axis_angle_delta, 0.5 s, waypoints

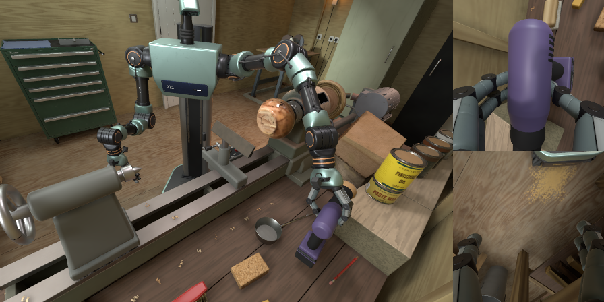R 432 -237 691, 0 0 -100, 0 100 0, 126, tips 0 -75 146, 12 74 147, -12 74 147. L 696 590 927, 57 24 -78, -48 -68 -56, 44, tips 0 32 145, 12 -31 146, -12 -27 146. Camera 1094 288 1413, -80 -4 -59, -11 99 8

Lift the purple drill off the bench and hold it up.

right position: 0.0 0.0 12.9; rotation: 0.63 -0.78 -0.01 0.1
left position: -0.1 -0.1 13.5; rotation: 0.97 0.11 0.20 0.1; gripper: 2.9; thumb: 0.0 -3.2 -1.2; index: 0.0 2.1 -0.6; middle: 0.0 2.3 -0.8
